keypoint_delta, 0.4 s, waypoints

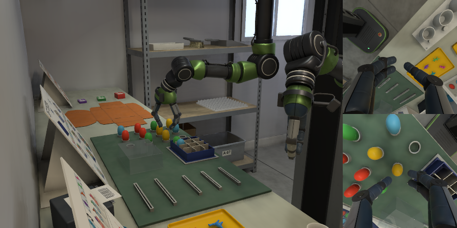R -27 381 1192, 0 100 -1, 93 -1 -37, 33, tips 0 -26 146, 12 25 147, -12 24 146. L 279 285 680, 0 100 0, -45 0 -89, 16, tips 0 17 146, 12 -16 146, -12 -16 146. Base. Camera 1266, 0 27 96, 100 2 0

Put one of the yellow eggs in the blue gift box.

R496514509495499503503500500t500500500i500500500m500500501 L500500500503500503499500495t500500500i500500500m500500500 B500500500
